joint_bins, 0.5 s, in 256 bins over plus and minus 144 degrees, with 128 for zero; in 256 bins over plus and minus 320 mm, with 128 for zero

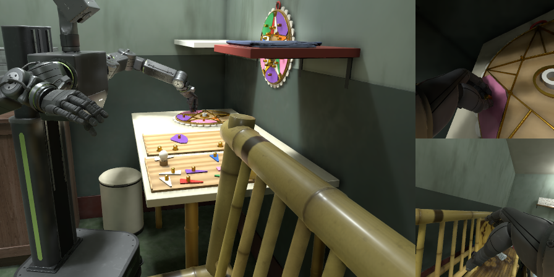R joints 113 125 -96 122 52 -37 61, 390 -576 259, 72 1 -69, 53 -65 54, 81, tips 13 -10 103, 18 89 104, 3 90 105, -11 90 102, -24 88 86. L joints 53 97 -73 94 54 -57 79, 392 642 32, 0 0 -100, -44 -90 0, 7, tips 13 -29 105, 20 -49 105, 6 -48 106, -9 -34 52, -18 -33 47. Torso joints 575. Base. Camera 694 -1237 437, -11 95 -29, 99 12 1

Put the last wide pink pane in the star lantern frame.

128 128 128 128 128 128 128 255 128 128 128 128 128 128 128 128 128 128 128 128 128 128 128 129 129 129 129 129 126 126 96 128 132 128 128 123 128 128 123 128 128 128 128 128 128 128 128 128 128 128
